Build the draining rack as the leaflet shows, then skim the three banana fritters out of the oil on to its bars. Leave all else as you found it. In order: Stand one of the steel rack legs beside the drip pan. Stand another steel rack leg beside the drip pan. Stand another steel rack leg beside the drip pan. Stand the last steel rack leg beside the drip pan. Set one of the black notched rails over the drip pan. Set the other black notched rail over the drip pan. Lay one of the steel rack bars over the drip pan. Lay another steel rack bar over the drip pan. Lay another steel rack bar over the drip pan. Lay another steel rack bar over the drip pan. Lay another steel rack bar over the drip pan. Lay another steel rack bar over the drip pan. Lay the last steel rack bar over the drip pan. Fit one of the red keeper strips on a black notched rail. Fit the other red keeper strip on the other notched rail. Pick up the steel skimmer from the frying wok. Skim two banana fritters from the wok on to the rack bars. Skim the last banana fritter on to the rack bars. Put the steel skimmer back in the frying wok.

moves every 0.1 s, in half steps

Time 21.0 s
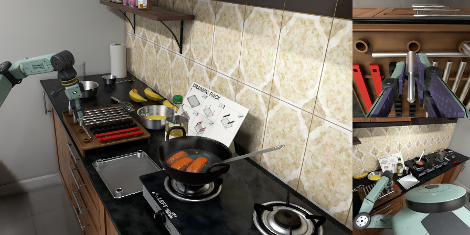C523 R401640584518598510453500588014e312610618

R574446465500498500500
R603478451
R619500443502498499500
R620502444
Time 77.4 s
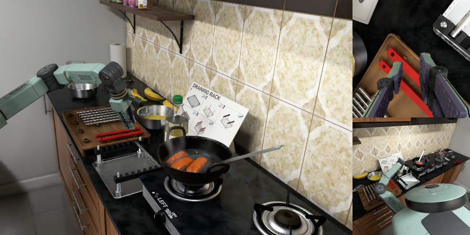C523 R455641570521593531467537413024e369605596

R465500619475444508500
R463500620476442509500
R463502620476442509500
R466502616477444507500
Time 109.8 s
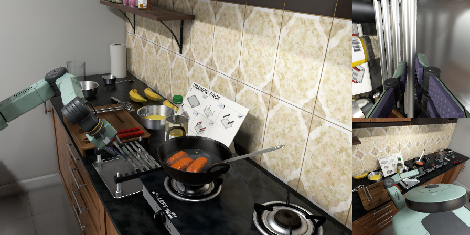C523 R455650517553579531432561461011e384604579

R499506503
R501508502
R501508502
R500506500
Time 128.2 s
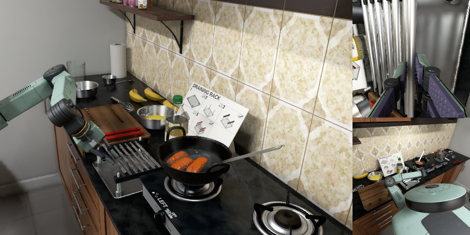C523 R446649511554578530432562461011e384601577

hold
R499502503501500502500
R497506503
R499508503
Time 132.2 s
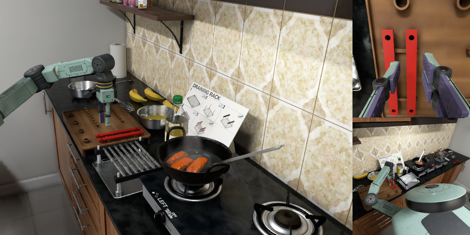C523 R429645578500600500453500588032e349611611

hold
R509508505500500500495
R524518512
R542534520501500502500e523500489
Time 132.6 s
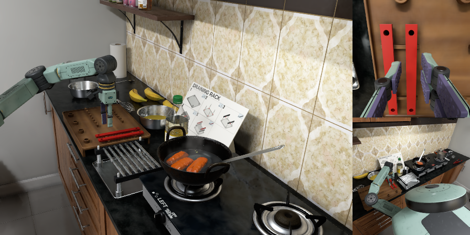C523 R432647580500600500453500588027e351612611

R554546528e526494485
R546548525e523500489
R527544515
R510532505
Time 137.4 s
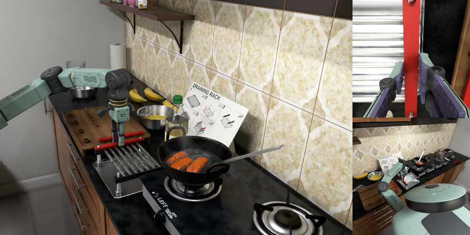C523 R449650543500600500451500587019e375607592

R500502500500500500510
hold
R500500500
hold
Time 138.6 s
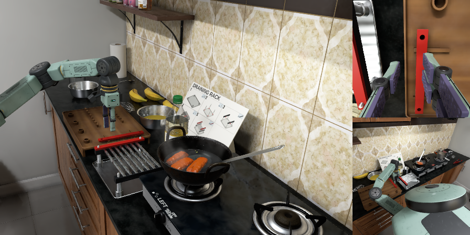C523 R436644566500600500453500588032e359605604

R482510535
R492506514
R499502503500500500500
hold
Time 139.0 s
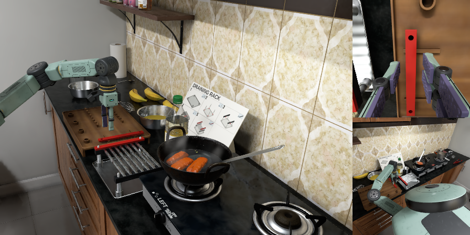C523 R434645569500600500453500588032e355606606

hold
R511512506500500500495
R524526512
R537542518
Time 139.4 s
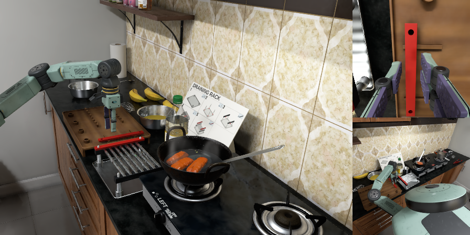C523 R437648570500600500453500588027e356608606

R537550518
R527548513
R511536506
R503520503
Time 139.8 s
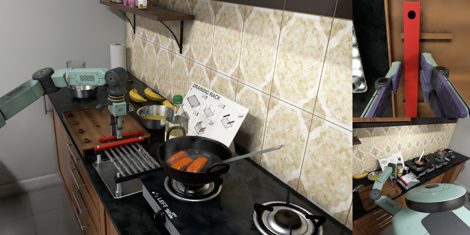C523 R442657573500600500453500588027e360612606

hold
hold
R499498498500500500483
hold
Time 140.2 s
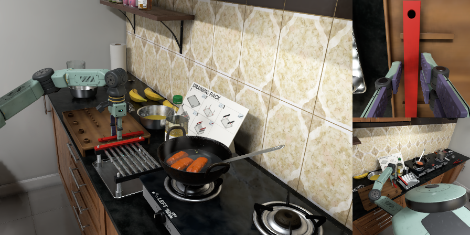C523 R442657573500600500453500588027e360613606

R500500500
hold
hold
hold
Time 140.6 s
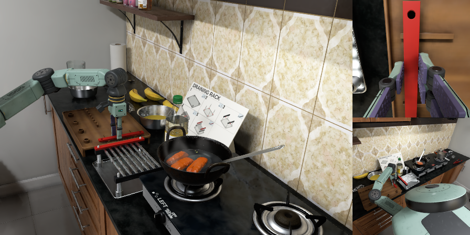C523 R442657573500600500453500588019e360613606

hold
hold
R500472500
R500444496
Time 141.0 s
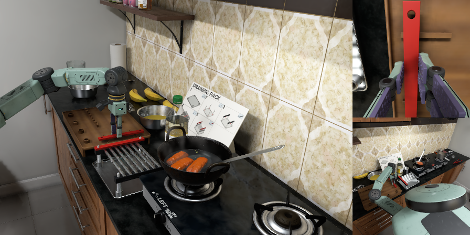C523 R442654573500600500453500588019e360612606

R509420475
R520420447
R535446409
R544482382500498500500
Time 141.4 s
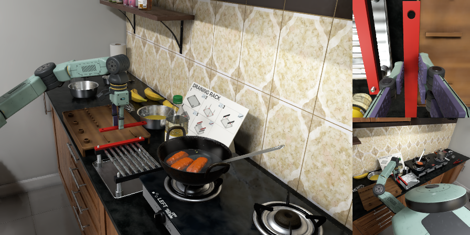C523 R447641560500600500453500588019e367605598

R549498367
R552502364
R551500366
R552500364499498498500
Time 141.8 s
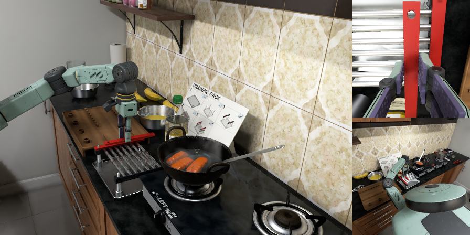C523 R457641532499600500452500588019e383604581

R552500364
R552500364
R550500371
R545502384499498498500
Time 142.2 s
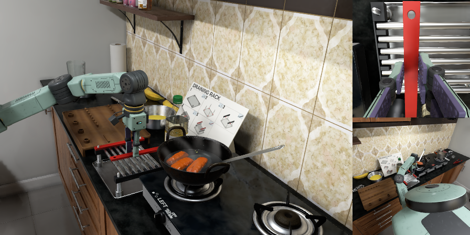C523 R468641505499600500451500587019e395604556

R532516417
R520526451
R510522481
hold
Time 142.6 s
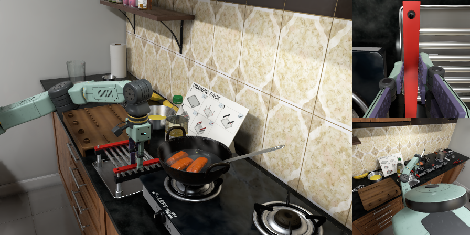C523 R471644495500600500451500587019e399607544

hold
hold
hold
hold
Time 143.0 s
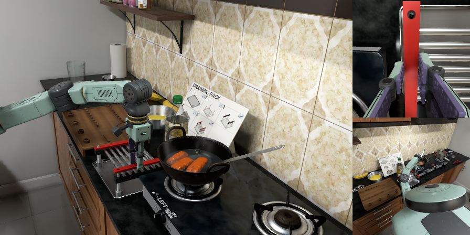C523 R471644495500600500451500587019e399607544

R501502502502500499500
R503506501
R503508501
R500508500
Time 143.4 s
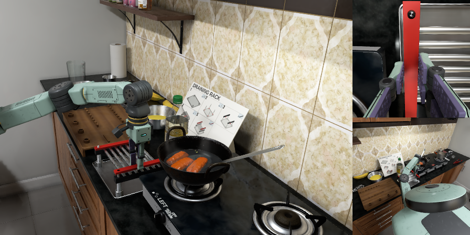C523 R472646495500600500451500587019e399607544

R500508500
R500508500
R500508500
R500508500
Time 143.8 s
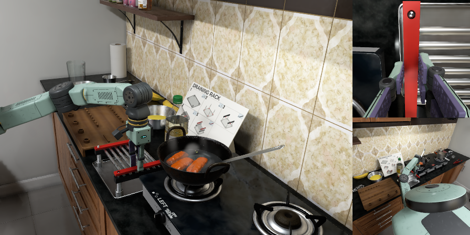C523 R471647496500600500451500587019e399608545

R500508500
R500510500
R500510500
R500508500
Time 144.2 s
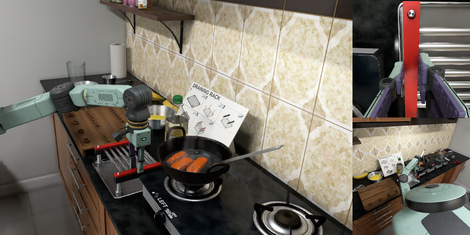C523 R472649495500600500451500587019e399609546

R500504500
R500502500
hold
hold
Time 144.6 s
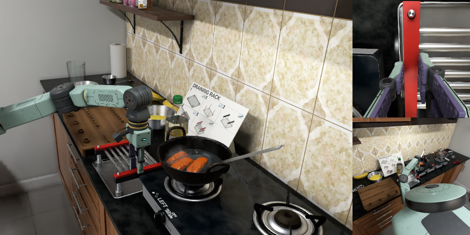C523 R472649495500600500450500587019e400609546

R500500500500500500510
hold
hold
hold
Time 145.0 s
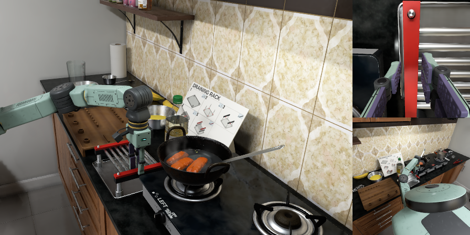C523 R472649496500600500450500587029e400609546

hold
hold
R500484500
R500456500
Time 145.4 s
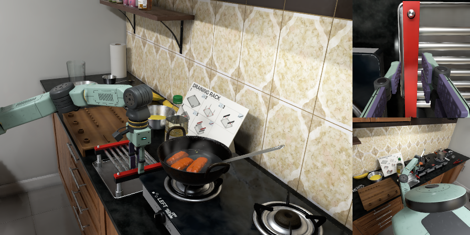C523 R472647496500600500451500587029e399609546

R499432513504492494540
R497424536514478486540
R496436562521462477540
R496456572523454470540
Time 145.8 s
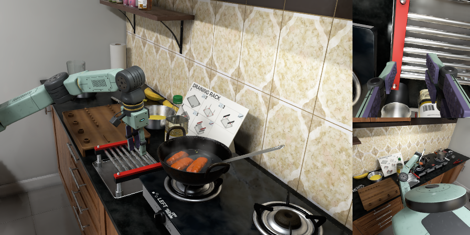C523 R471634504511599511435498576046e396600547

R498470576521450466540
R498470572518450463540e470474555
R498466565513452463540e479494551
R498462561508452460500e478494547
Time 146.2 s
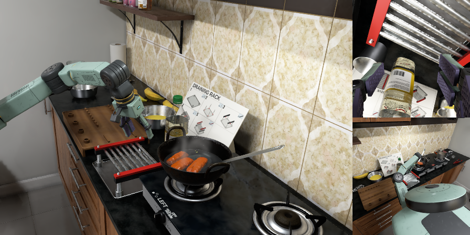C523 R470627519529591529414512549081e389594559

R498456556505452457500e479496545
R497452553503454454500e477492541
R497450548500456451500e479498540
R497448546497458449500e479500538
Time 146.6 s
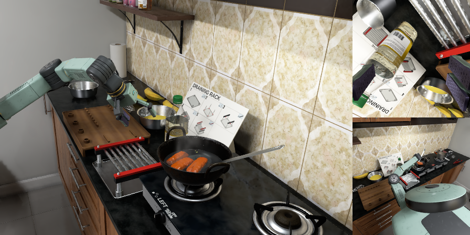C523 R470618528544580541410538524099e385593568

R493444543493460449500e477496535
R491442542490462448500e473490534
R489442539490466448500e483504533
R489438537488466447500e486508529
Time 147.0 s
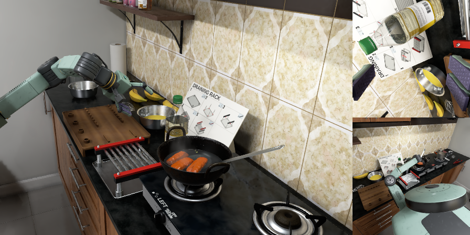C523 R468605538560561551431572495099e380593575

R486436536484468444500e481502529
R483436533483472445500
R479434528482476443500
R476434527482476443500
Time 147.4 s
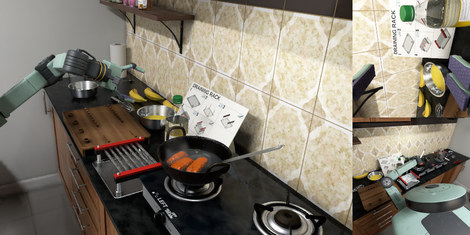C523 R464591544571541557468591474099e375592581

R474432527479478442500
R472430526477482442500
R468432523477484442500e481504523
R467434519479486446500e486506518
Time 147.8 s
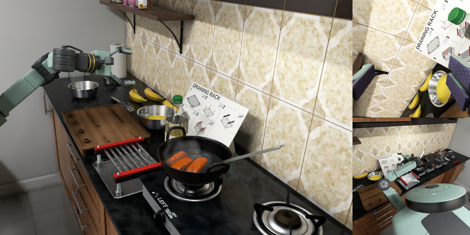C523 R458577549576521562510590458099e370592586

R472446517482488453500
R480458514486492465500
R488476509492494480500
R495490504
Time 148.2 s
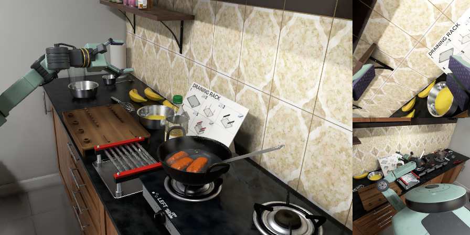C523 R454570552576510564531581451099e368592588

hold
hold
hold
B500499500
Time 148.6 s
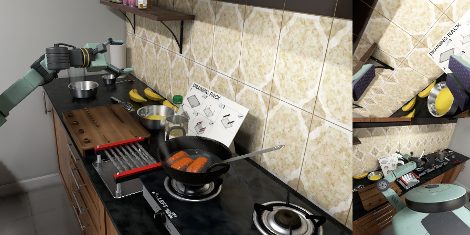C523 R454570552576510565531581451099e368592588

B499497501
B499495501
B498492502
B498490502
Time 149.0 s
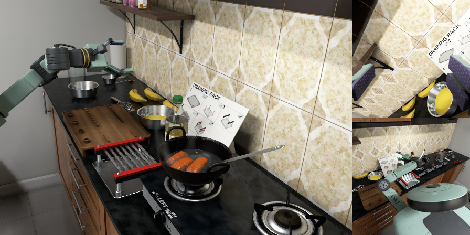C523 R454570550575510565532581451099e369592587

B497488503
B497486504
B497484504
B496482505
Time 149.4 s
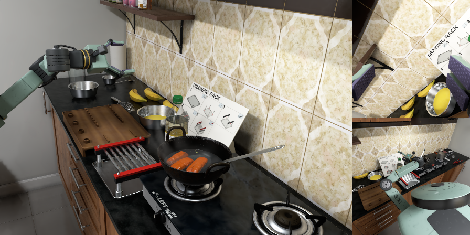C523 R455570546575510566532581452099e369592582

B496480505
B495478506
B495475506
B494473507
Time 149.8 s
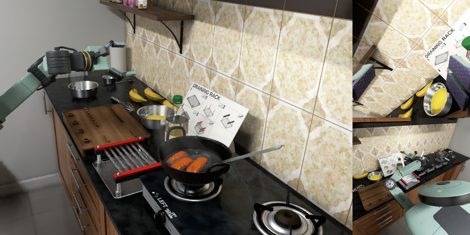C523 R457570540574510567533581452099e370592575

B494472507
B493470507
B493468508
B493466508
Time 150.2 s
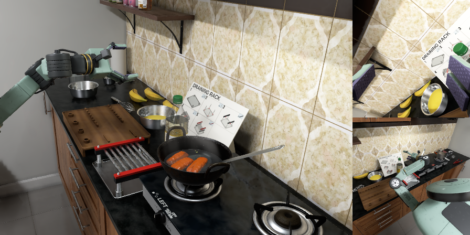C523 R460570532572510569534581453099e372592565

B493465509
B492464509
B492462510
B492460510
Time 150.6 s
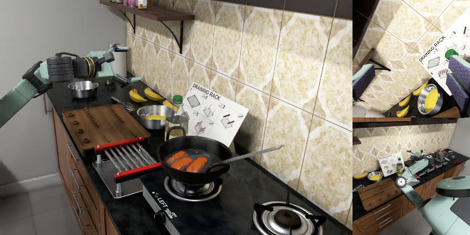C523 R463570522570510570535581454099e375592553

B492459510
B491458510
B490457511
B490455511
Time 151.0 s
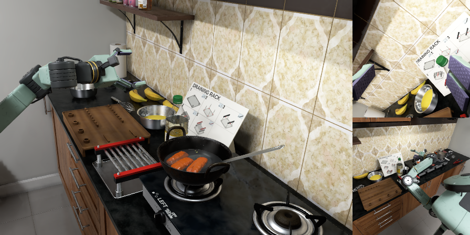C523 R467570511568510573537581455099e378592539

B491455511
B491453512
B490453512
B490452512
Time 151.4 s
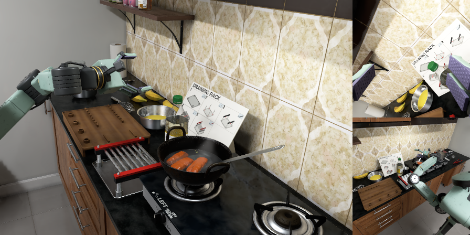C523 R472570498566510575538581456099e382592525

B490453512
B490452512
B489451512
B490451512
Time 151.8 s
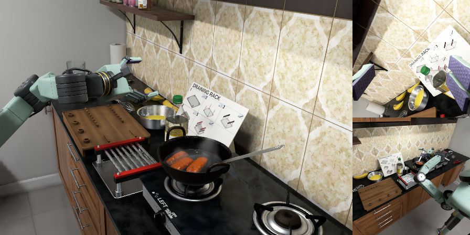C523 R478570486563510577539581457099e387592509

B490450513
B490451512
B489451512
B489450512
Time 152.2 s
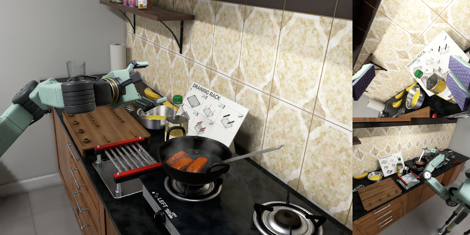C523 R484570474560510579541581459099e392592494

B490450513
B490451512
B490453512
B490452512
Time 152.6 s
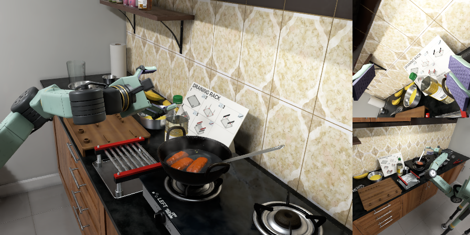C523 R490570462557510581542581460099e398592478

B490452512
B490454511
B491455511
B491456511
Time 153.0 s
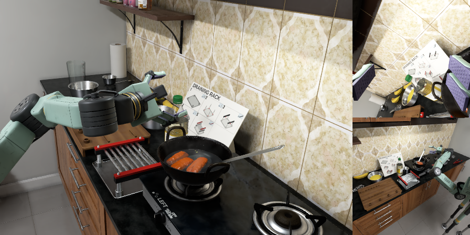C523 R497570450555510583544581462099e404592464

B491456511
B491458511
B491459511
B492461510
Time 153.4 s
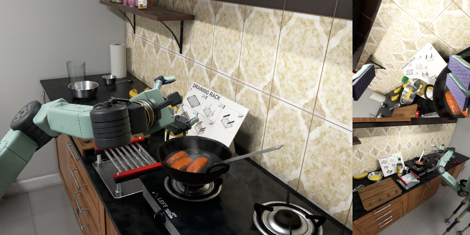C523 R504570440552510585545581463099e410592451

B492462509
B492462509
B492464509
B493466509
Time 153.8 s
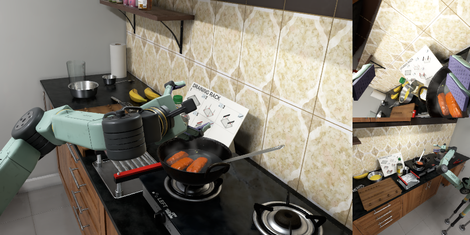C523 R509570432550510586546581464099e416592439

B493468508
B494470507
B494471507
B494473507
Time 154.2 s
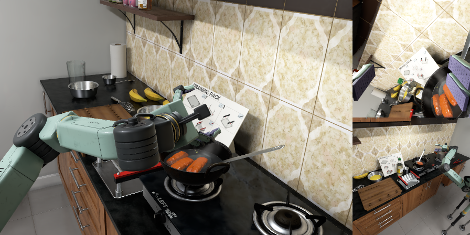C523 R514570425548510587547581465099e421592430

B494475507
B495477506
B496479505
B496481504
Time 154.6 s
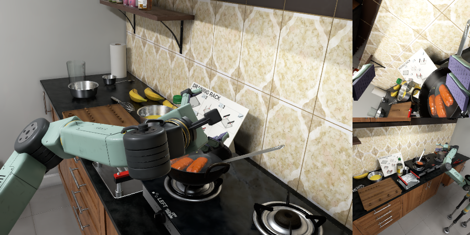C523 R518570420547510588547581466099e424592423

B496483504
B497486504
B498488503
B498490503
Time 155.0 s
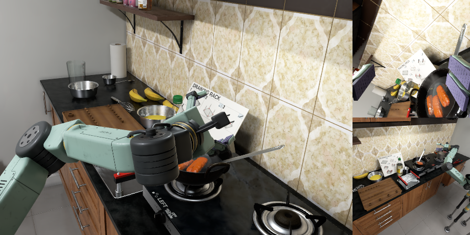C523 R520570417546510588547581467099e427592419

B498492502
B498494501
hold
hold
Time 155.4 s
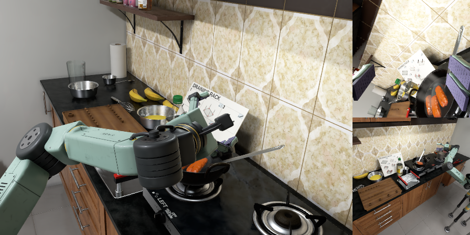C523 R521570415546510589547581467099e428592417

hold
hold
hold
R504502500
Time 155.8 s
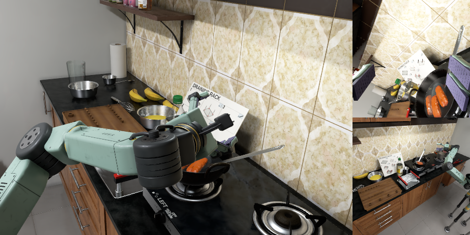C523 R521570415546510589548581467099e428592417

R522510502500494500500
R547522505500488500500
R578538508500480500500
R599548511500474500500
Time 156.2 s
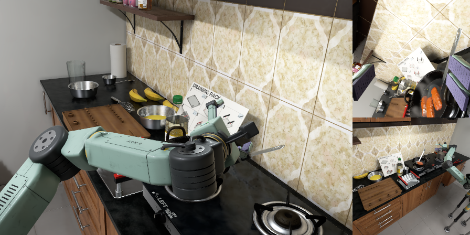C523 R533575417536510593551581472099e437592413

R607550510502474499500
R598546509502476499500
R576536507502482499500
R553526503502488499500
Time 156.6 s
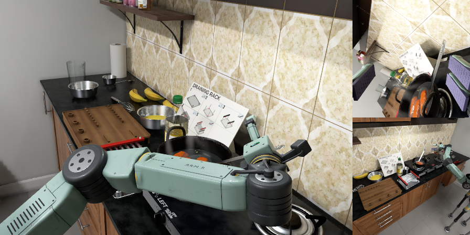C523 R551584419520509598555581481099e458596400

R525512503
R509504501500500500500
hold
hold
